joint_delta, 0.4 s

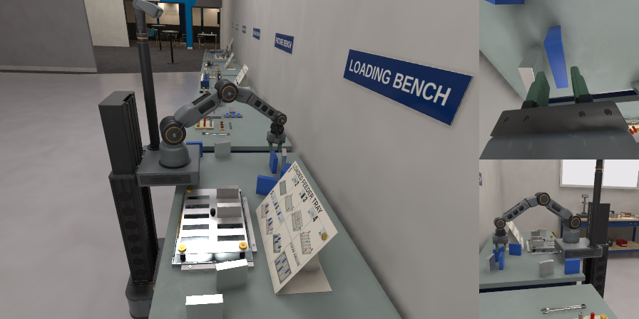R joints -13 49 75 0 56 -75, 606 127 133, 0 0 -100, -100 3 0, 38. Torso joints 589. Base. Camera 213 -1177 779, 13 87 -47, 99 -12 4

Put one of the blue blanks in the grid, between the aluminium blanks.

R503547499504453504462 B500500500
